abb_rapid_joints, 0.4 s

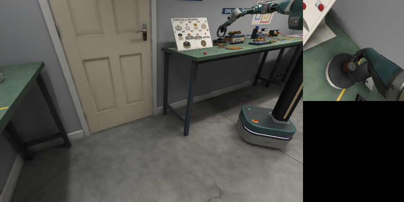R joints 103 75 -110 112 54 -70 76, 530 -367 943, -1 -1 -100, 86 -52 0, 34, tips 14 22 124, 24 71 125, 6 70 125, -10 43 56, -22 42 51. Torso joints 668. Base. Camera 701 1440 1100, 29 -82 -50, -95 -32 -2
MoveAbsJ [103.1,75.2,-110.1,111.6,54.1,-70.3,75.7], vmax, fine, tool0;
g_MoveTo 33.5;
Set_thumb [14.3,22.3,124.3];
Set_index [24.0,71.5,124.9];
Set_middle [5.8,70.1,124.6];
Set_ring [-9.9,43.1,55.8];
Set_little [-21.8,42.2,51.1];
Set_torso [668.2];
Set_base [0.0,0.0,0.0];

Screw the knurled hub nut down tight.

MoveAbsJ [101.5,81.6,-107.6,104.6,79.7,-48.1,16.8], vmax, fine, tool0;
g_MoveTo 37.6;
Set_thumb [14.4,20.8,124.3];
Set_index [24.0,72.7,124.9];
Set_middle [5.8,72.8,124.6];
Set_ring [-9.8,40.5,63.7];
Set_little [-21.1,39.7,56.7];
Set_base [0.1,0.2,0.0];
